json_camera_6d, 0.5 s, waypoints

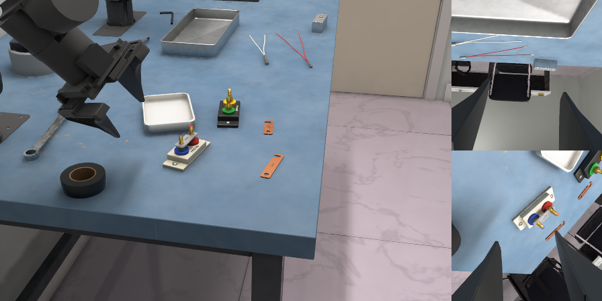R -136 -49 734, 63 58 52, 49 -81 31, 58. L -33 -392 1228, 74 65 15, 34 -57 75, 75. Camera 410, -1 -86 -51
{"right": {"position": [-0.136, -0.049, 0.734], "rotation": [-0.605, -0.059, 0.794, 0.489, -0.814, 0.312], "gripper": 0.058}, "left": {"position": [-0.033, -0.392, 1.228], "rotation": [-0.573, 0.504, 0.646, 0.344, -0.568, 0.748], "gripper": 0.075}}

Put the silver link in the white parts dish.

{"right": {"position": [-0.075, -0.044, 0.772], "rotation": [-0.699, 0.328, 0.635, 0.447, -0.493, 0.746], "gripper": 0.058}, "left": {"position": [-0.033, -0.392, 1.228], "rotation": [-0.573, 0.504, 0.646, 0.344, -0.568, 0.748], "gripper": 0.075}}
